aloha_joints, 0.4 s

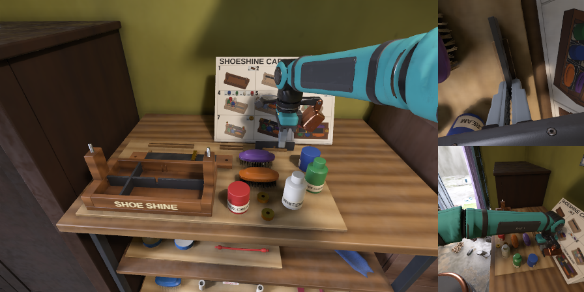R joints -31 22 84 0 74 104, 753 417 839, 0 0 -100, 95 30 0, 5. Camera 98 366 1245, 77 32 -55, 38 -92 -1
[-0.544, 0.383, 1.467, -0.004, 1.284, 1.807, 0.04]

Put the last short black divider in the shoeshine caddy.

[-0.544, 0.380, 1.449, -0.004, 1.308, 1.806, 0.00]
